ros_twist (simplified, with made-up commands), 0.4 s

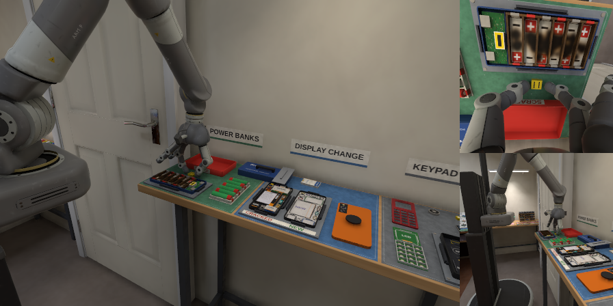R 498 -88 24, -5 5 -100, -17 98 5, 29, tips 0 -25 174, 30 125 156, 0 27 178, -30 124 158. Base. Camera -101 -705 406, 75 56 -35, 61 -79 2

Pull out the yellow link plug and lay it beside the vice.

twist: {linear: {x: 0.000, y: 0.000, z: 0.042}, angular: {x: 0.00, y: 0.00, z: 0.00}}
gripper: {position: 0.042}
thumb: {thumb_x: 0.000, thumb_y: -0.004, thumb_z: 0.001}
index: {index_x: 0.000, index_y: 0.000, index_z: 0.000}
middle: {middle_x: 0.000, middle_y: 0.000, middle_z: 0.000}
ring: {ring_x: 0.000, ring_y: 0.000, ring_z: 0.000}
cmd_vel: {linear: {x: 0.000, y: 0.000}, angular: {z: 0.000}}
